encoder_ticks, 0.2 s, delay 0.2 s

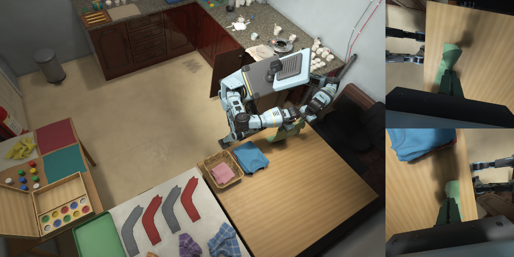R joints 142 27 -85 99 113 -102 -15, 472 -98 961, -10 0 -99, -99 1 10, 4. L joints 143 25 -87 96 113 -100 -16, 479 83 960, -10 0 -100, 100 -1 -10, 4. Torso joints 278. Base. Camera 1038 -1097 2361, -49 27 -83, 45 89 3
3660,2360,1085,3172,3329,890,1880,4,3673,2330,1063,3142,3331,907,1864,4,278,0,0,2048

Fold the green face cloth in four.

3616,2335,1065,3086,3291,893,1811,0,3630,2305,1042,3060,3294,912,1797,0,278,0,0,2048
